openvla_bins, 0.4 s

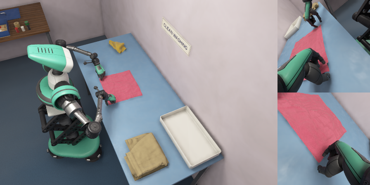R -254 94 1854, -12 69 71, 75 -40 52, 20, tips 15 23 124, 15 71 126, 7 43 74, -10 41 66, -22 39 59. L -375 -141 2048, -2 63 77, -55 -65 52, 19, tips 15 -23 124, 16 -71 126, 6 -43 75, -10 -41 66, -22 -39 59. Base. Camera 2320, 2 -63 -77

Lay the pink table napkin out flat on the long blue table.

129 127 126 128 128 128 52 128 128 128 128 128 128 128 128 128 128 128 128 128 128 128 124 121 133 128 128 128 52 128 128 128 128 128 128 128 128 128 128 128 128 128 128 128 128 128 128
